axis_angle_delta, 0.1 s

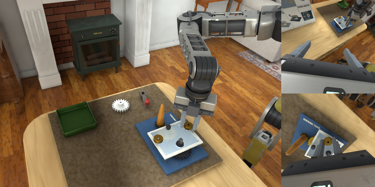R 395 -285 77, 0 0 -100, -49 87 0, 26. L 354 79 256, 41 -62 -67, -85 -52 -4, 110. Base. Camera 854 -58 601, -55 -53 -64, -72 69 4

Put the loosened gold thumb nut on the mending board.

right position: 0.0 0.0 0.4; rotation: 0.05 -0.04 -1.00 0.2; gripper: 0.0
left position: 0.0 0.0 0.0
base: 0.0 0.0 0.0
